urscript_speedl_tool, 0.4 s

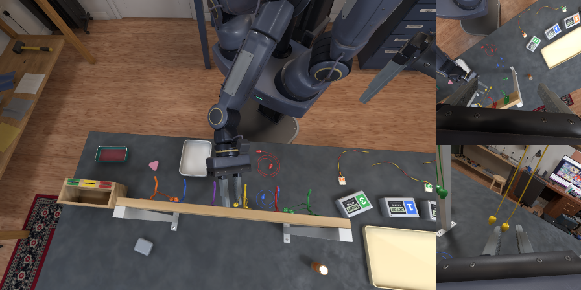R 1 570 63, 7 34 -94, -85 -47 -24, 26. L 233 249 126, 0 100 0, 74 0 -67, 110. Camera 1570, -6 93 36, 100 6 0

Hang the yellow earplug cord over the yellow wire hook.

speedl(in_tool([-0.003, -0.002, -0.009, 0.00, 0.00, 0.00]), a=5) # right
rq_move(195) # right
speedl(in_tool([0.000, 0.000, 0.000, 0.00, 0.00, 0.00]), a=5) # left
rq_move(0) # left
